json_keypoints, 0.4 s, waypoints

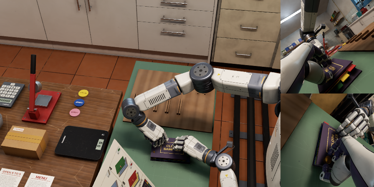R 558 -197 25, 0 1 -100, -98 18 0, 13, tips 17 27 106, 17 67 108, 6 43 74, -10 40 66, -21 39 60. L 445 -178 49, 64 -30 -71, -64 31 -70, 14, tips 15 -33 123, 21 -62 126, 4 -62 125, -12 -63 122, -28 -65 109. Base. Camera 378 761 1304, 17 -69 -71, -98 -20 -4
{"right": {"points": [557.5, -197.9, 145.5, 574.1, -199.5, 25.5, 541.7, -193.7, 25.4], "thumb": [17.1, 27.2, 105.9], "index": [17.2, 67.2, 107.9], "middle": [6.3, 43.1, 73.9], "ring": [-9.8, 40.3, 66.0], "little": [-21.2, 39.2, 59.7]}, "left": {"points": [368.8, -142.0, 134.2, 434.2, -172.8, 36.9, 455.9, -183.4, 60.8], "thumb": [14.6, -33.3, 123.2], "index": [21.0, -62.4, 125.8], "middle": [4.1, -61.9, 125.3], "ring": [-12.5, -63.1, 121.7], "little": [-27.5, -64.6, 109.2]}, "base": [0.0, 0.0, 0.000]}

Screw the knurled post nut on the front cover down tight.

{"right": {"points": [559.9, -199.0, 143.3, 576.4, -201.2, 23.3, 543.7, -196.4, 23.2], "thumb": [17.1, 27.8, 106.4], "index": [16.8, 67.3, 107.9], "middle": [6.3, 43.6, 73.4], "ring": [-9.8, 40.2, 66.1], "little": [-21.2, 38.8, 59.0]}, "left": {"points": [370.5, -143.2, 124.1, 426.2, -168.8, 16.6, 465.5, -188.1, 58.7], "thumb": [15.5, -6.1, 126.3], "index": [21.0, -62.6, 125.9], "ring": [-12.5, -63.7, 121.8]}, "base": [0.0, -0.1, 0.000]}
